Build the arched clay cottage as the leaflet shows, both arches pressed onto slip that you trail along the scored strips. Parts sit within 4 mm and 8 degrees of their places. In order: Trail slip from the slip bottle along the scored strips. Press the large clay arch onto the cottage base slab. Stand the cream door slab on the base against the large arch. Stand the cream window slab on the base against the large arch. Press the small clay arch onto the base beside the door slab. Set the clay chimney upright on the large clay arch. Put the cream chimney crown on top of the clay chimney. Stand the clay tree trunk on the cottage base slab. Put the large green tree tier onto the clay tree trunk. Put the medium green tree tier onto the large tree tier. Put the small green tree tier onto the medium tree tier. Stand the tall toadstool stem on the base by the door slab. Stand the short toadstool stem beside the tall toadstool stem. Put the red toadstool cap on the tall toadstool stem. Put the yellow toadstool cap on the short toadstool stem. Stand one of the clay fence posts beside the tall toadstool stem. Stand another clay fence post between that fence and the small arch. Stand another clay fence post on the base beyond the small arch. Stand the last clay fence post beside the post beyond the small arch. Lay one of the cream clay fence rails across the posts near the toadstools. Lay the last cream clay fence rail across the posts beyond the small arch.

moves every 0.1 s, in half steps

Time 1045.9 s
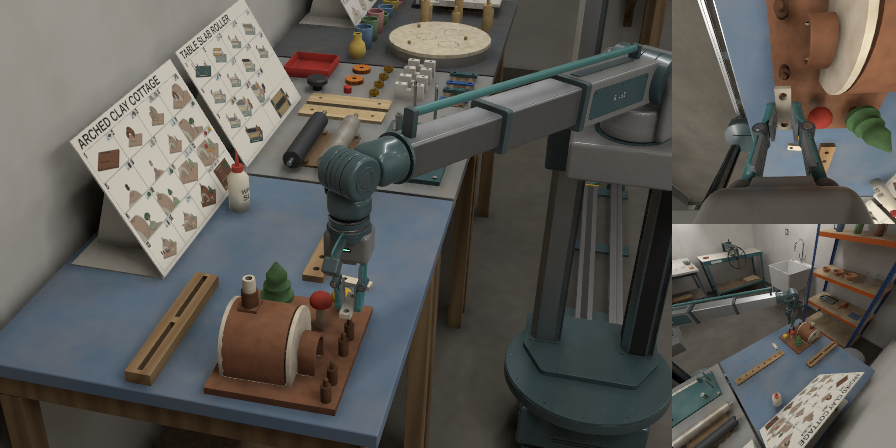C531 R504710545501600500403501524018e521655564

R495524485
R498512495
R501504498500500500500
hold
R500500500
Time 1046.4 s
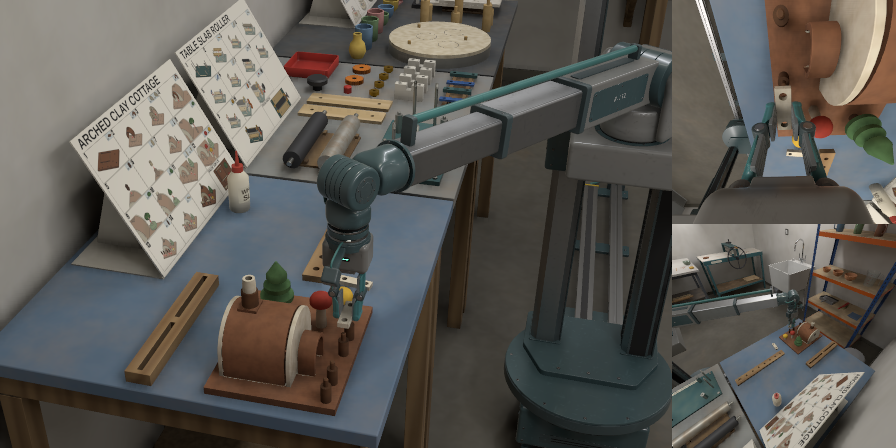C531 R503713544500600500403500524018e521658562

hold
R498502499
R499508497
R498514495500502500500
R498516495
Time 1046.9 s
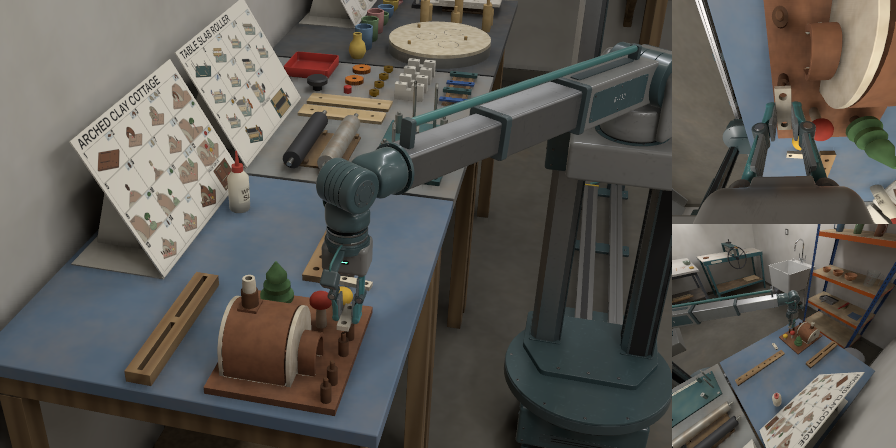C531 R503714543500600500403500524018e520659562

R498514495
R499510497
R501510498
R501510498
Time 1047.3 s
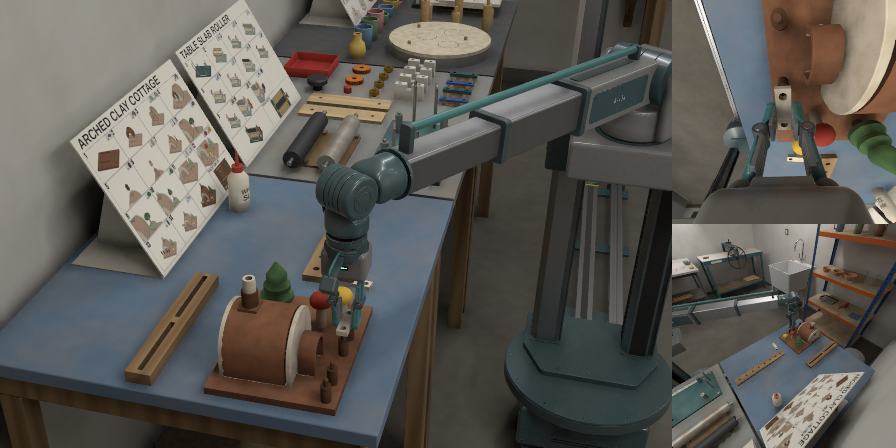C531 R503716543500600500403500525018e520661561

R500516500
R500522500
R500524500
hold
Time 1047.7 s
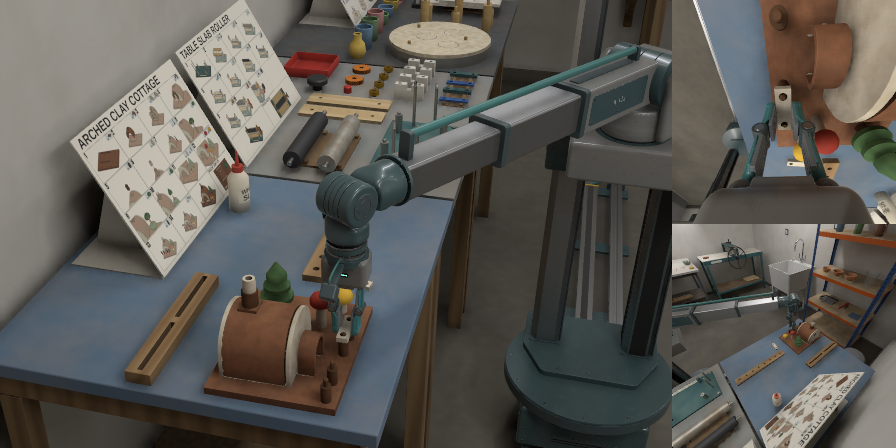C531 R503720543500600500403500525017e520664561

hold
hold
hold
R500502500500500500511
hold
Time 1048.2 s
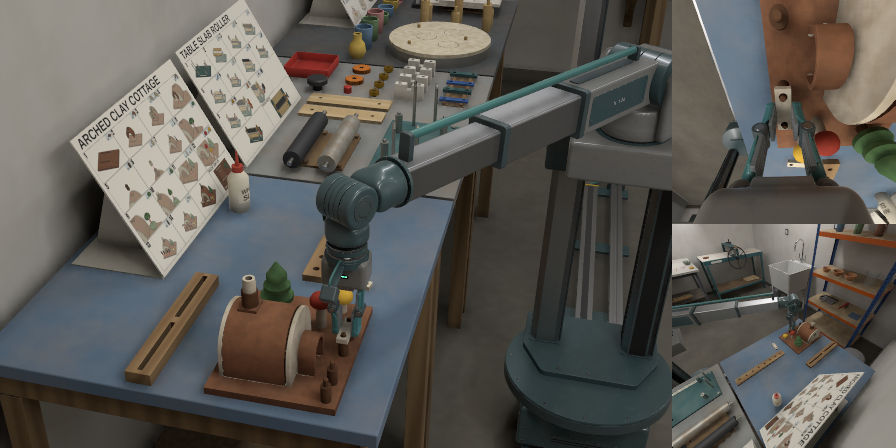C531 R503720543500600500403500525018e520664561

hold
hold
hold
hold
R499472502
